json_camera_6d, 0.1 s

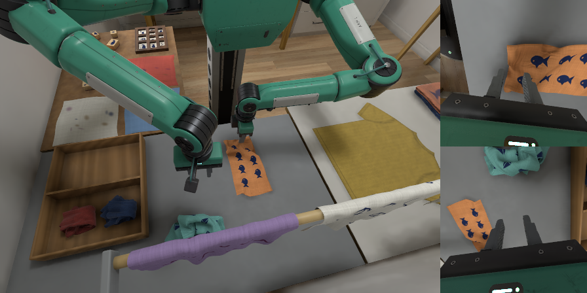R -55 75 572, -3 52 85, -99 8 -8, 35. L 81 -43 814, -3 52 85, 12 85 -51, 33. Base. Camera 719, 3 -52 -85
{"right": {"position": [-0.055, 0.075, 0.572], "rotation": [0.115, 0.847, -0.519, -0.993, 0.083, -0.085], "gripper": 0.035}, "left": {"position": [0.081, -0.043, 0.814], "rotation": [0.993, -0.084, 0.087, 0.117, 0.850, -0.514], "gripper": 0.033}, "base": [0.000, 0.000, 0.000]}

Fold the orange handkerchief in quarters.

{"right": {"position": [-0.054, 0.074, 0.572], "rotation": [0.115, 0.847, -0.518, -0.993, 0.083, -0.085], "gripper": 0.035}, "left": {"position": [0.081, -0.044, 0.811], "rotation": [0.999, -0.031, 0.022, 0.038, 0.854, -0.519], "gripper": 0.036}, "base": [0.000, 0.000, 0.000]}
